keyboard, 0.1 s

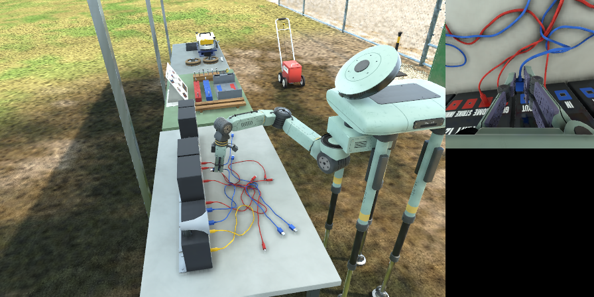R -85 905 1258, -16 99 0, -2 0 -100, 15. Base. Camera 1808, -4 53 85, 100 7 0

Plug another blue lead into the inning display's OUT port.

> a6 f6 s2 q2 x15
